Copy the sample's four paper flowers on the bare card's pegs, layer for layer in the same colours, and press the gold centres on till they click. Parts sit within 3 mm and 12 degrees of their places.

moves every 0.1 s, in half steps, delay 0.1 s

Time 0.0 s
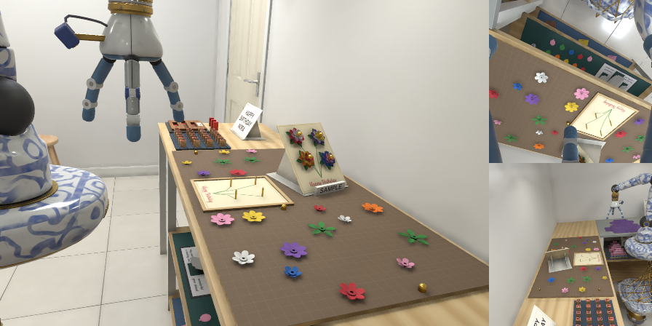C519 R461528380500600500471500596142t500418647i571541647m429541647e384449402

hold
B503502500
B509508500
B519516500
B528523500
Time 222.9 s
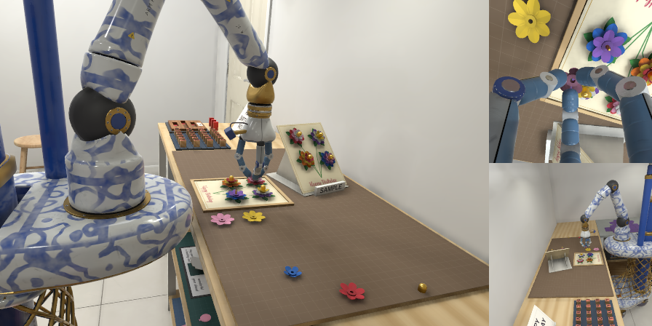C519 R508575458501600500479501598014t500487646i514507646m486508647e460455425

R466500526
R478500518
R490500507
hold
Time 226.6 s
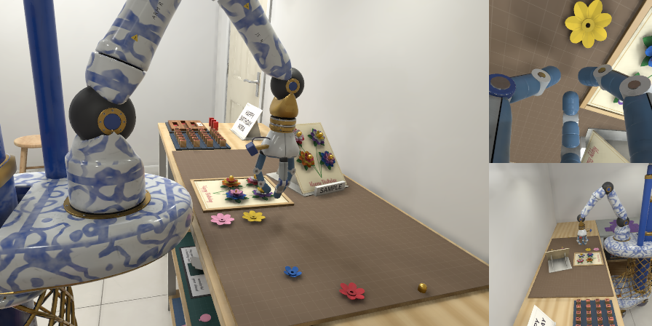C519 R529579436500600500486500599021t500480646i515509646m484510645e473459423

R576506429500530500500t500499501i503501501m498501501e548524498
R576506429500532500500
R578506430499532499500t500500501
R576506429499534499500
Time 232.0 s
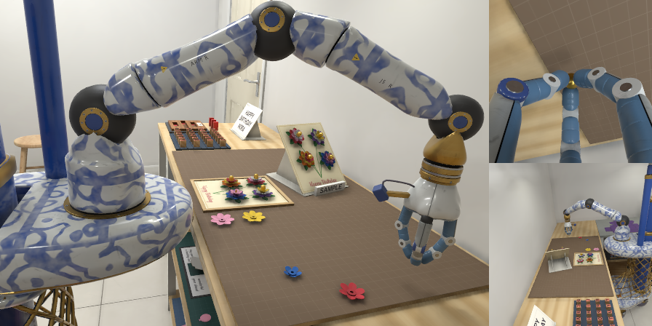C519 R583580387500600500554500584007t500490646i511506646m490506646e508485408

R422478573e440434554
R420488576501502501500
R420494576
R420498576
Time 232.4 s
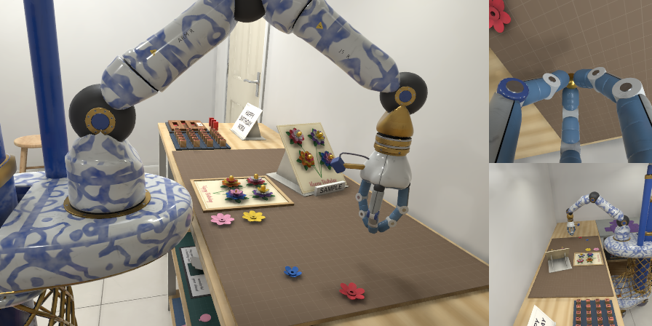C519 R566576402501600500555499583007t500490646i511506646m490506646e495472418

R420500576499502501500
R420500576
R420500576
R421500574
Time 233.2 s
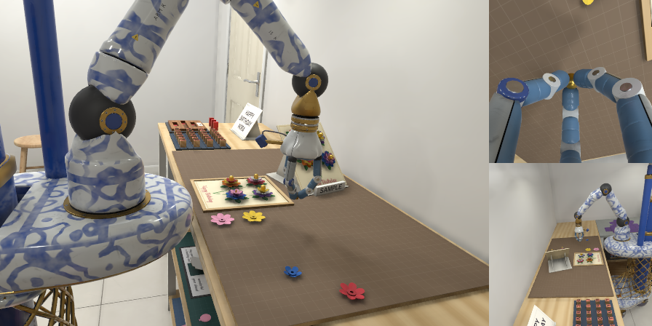C519 R532576434501600500557500582007t500490646i511506646m490506646e469459427

R421500574501502501500e452484508
R422500573
R427500568
R432500562
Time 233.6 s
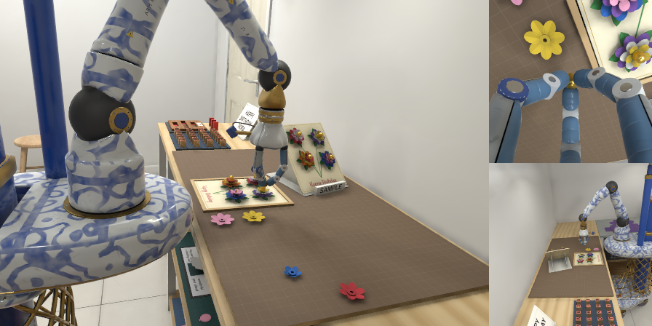C519 R515576450501600500557500582007t500490646i511506646m490506646e459456429

R443500553
R455498543
R470498530
R481500518
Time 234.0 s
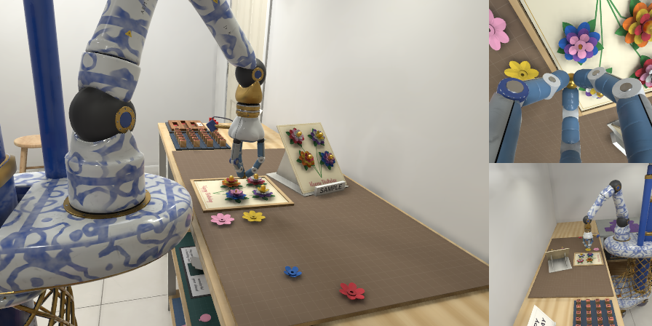C519 R503576461500600500557500582007t500490646i511506646m490506646e455455430

R492500509
R497500503
hold
hold
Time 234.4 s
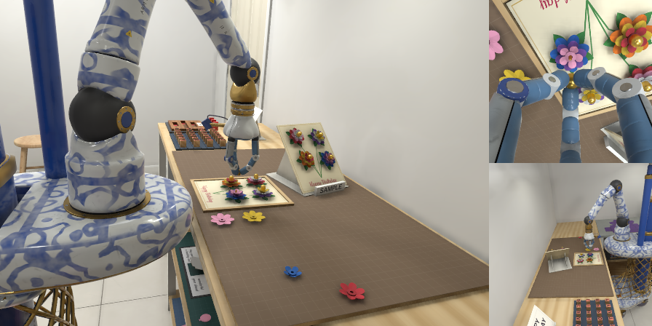C519 R501576463500600500557500582007t500490646i511506646m490506646e455455430

R500506500
R499516499
R499530499
R500538497
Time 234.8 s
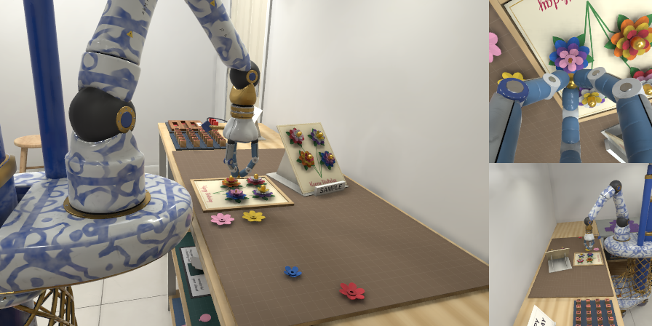C519 R501579462500600500557500582007t500490646i511506646m490506646e456456432

R499538499
R500532500
R500526500
R500520500
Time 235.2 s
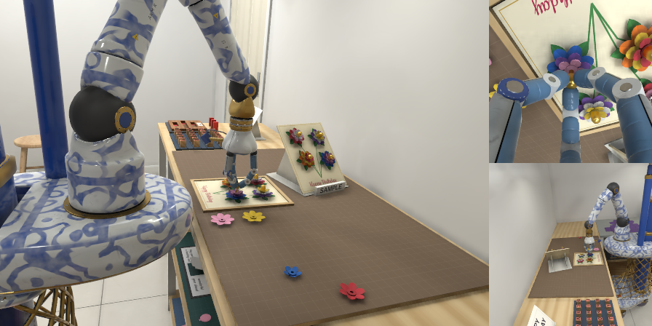C519 R501587462500600500557500582007t500490646i511506646m490506646e459459437

R500516500
R500512500
R500514500
R500518500
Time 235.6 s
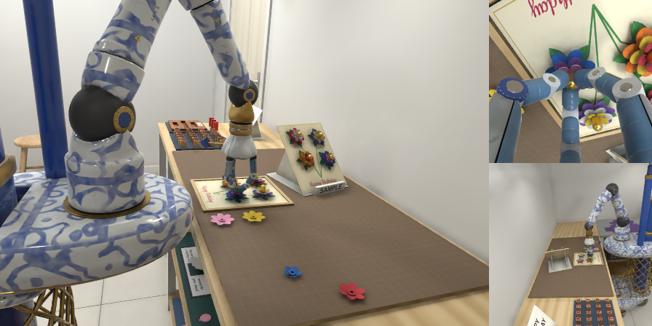C519 R501589462500600500558500582007t500490646i510506645m490506645e461460438

R499522499
R500522500
R500522500
R500522500
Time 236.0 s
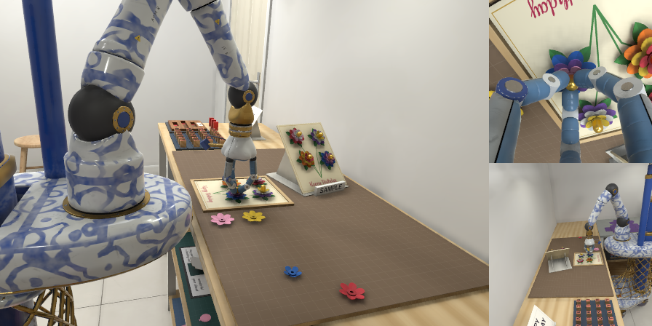C519 R501589462500600501557499582007t500490645i511506645m490505645e461460438

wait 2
R500504500
R500488500
R500488500
hold
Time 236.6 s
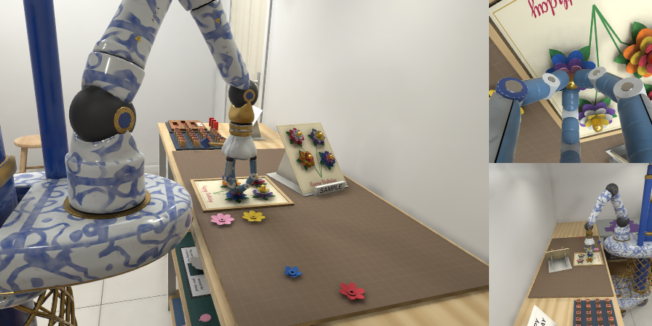C519 R501588462500600500557500582007t500490646i511506645m490506645e460459437

hold
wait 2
Rt500510495i486492492m513492492
Rt500504499i495497498m505497498
Rt500499500i501500500m499500500
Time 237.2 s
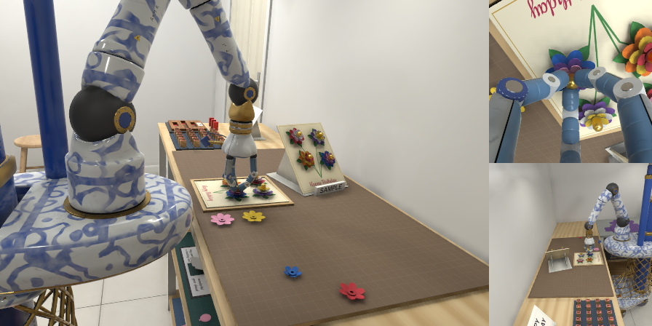C519 R501587462500600500557500582007t500489646i511506646m490506645e460459437

Ri501501500m499501500
Rt500498499i501501499m499501499
Rt500498499i501501499m499501499
Rt500497500m499501500
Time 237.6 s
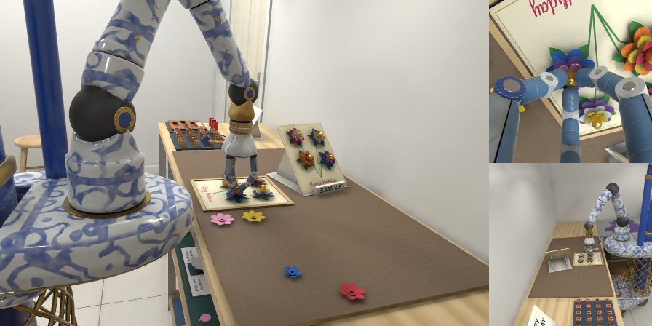C519 R501587462500600500557500582013t500486645i513507645m488507645e460459437

Rt500497501i502501501m498501501
Rm498501501
Rt500498501
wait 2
R500492500
R500482500t500497500i503502501m497501501
R500466500t500491500i508504501m492504501
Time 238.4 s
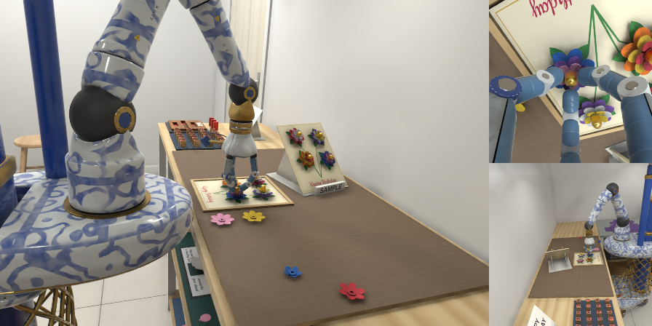C519 R501586462500600500557500582017t500483647i514508646m486508646e459458436

R500452503t500487500i512507500m488507500
R498438514t500484500i514508500m485509500
R497428527t500483500i516509500m484509500
R496422543t500487500i512507500m488507500
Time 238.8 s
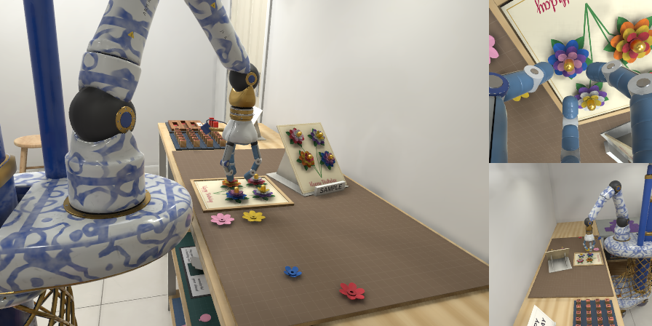C519 R501575464500600501557500582048t500467647i527516647m472516647e454454429

R495420555e474492490
R494428560
R494438560
R495452553
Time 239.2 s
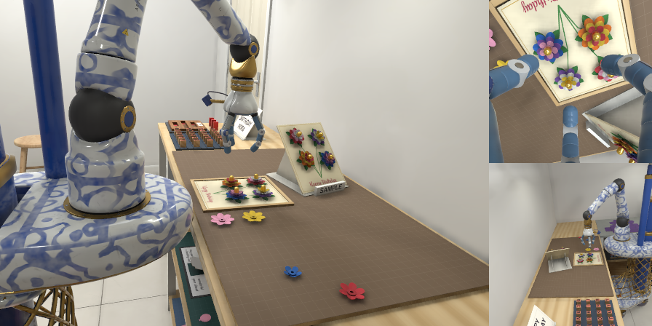C519 R499559476500600500557500582069t500457647i537521647m463521647e449453427

R496464543
R497476530
R498484520500500500500
hold
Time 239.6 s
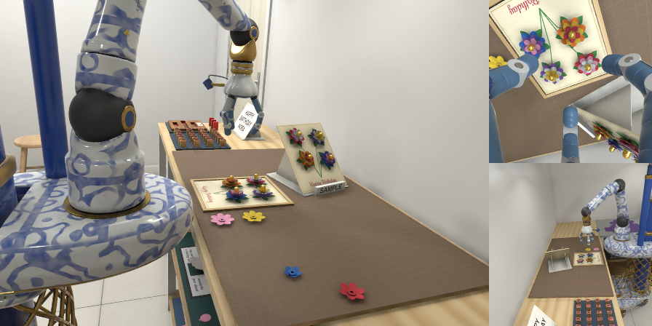C519 R499551484500600500558500582070t500457647i537521647m463521647e449454429

R500498503
R500500500
hold
hold
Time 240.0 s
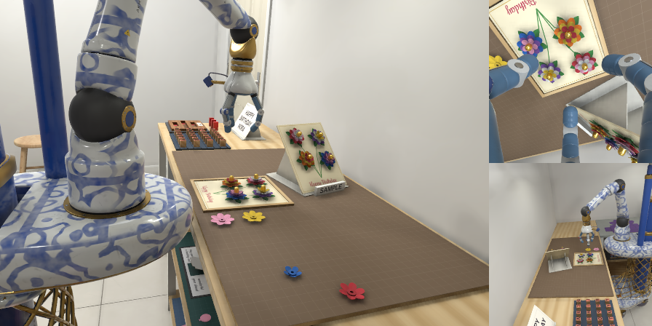C519 R498551485500600500557500582070t500457647i537521647m463521647e449454430

hold
hold
hold
hold
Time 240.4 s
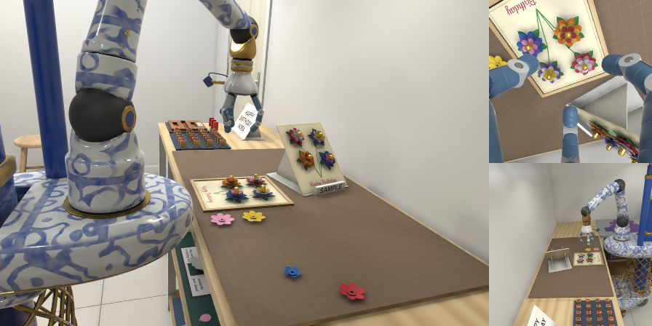C519 R498551485500600500557500582070t500457647i537521647m463521647e449454430

hold
hold
hold
hold
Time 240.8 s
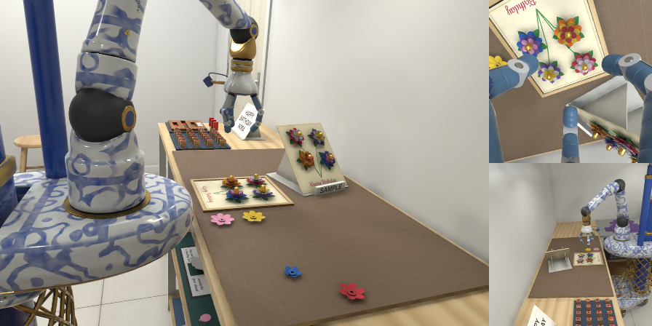C519 R498551485500600500557500582070t500457647i537521647m463521647e449454430

done
